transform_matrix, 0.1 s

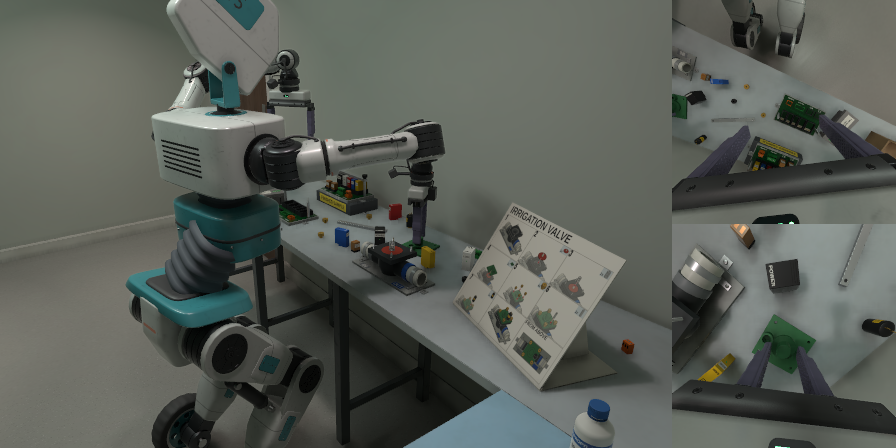R 537 -269 40, 0 0 -100, 93 36 0, 47. L 434 175 288, 0 0 -100, -33 94 0, 128. Base. Camera -624 -1027 616, 67 64 -36, 68 -73 -2
right matrix: -0.357 0.934 0.004 0.537 0.934 0.357 -0.001 -0.269 -0.002 0.003 -1.000 0.040; gripper: 0.047
left matrix: -0.944 -0.330 0.002 0.434 -0.330 0.944 0.005 0.175 -0.004 0.004 -1.000 0.288; gripper: 0.128
base: 0.000 0.000 0.000

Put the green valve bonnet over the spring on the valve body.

right matrix: -0.357 0.934 0.005 0.537 0.934 0.357 -0.001 -0.270 -0.002 0.004 -1.000 0.035
